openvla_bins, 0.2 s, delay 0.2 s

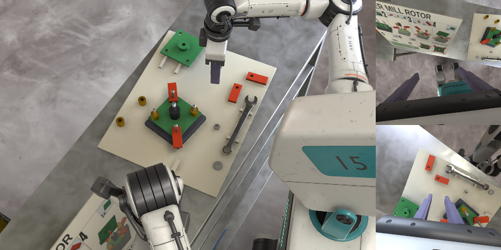R 77 -143 1363, 2 48 87, -14 87 -48, 40. L -39 211 885, 3 48 87, 23 -85 47, 128. Base. Camera 1221, -3 -49 -87

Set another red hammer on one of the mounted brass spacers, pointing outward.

159 124 141 128 135 142 81 128 128 128 128 128 128 255 128 128 128
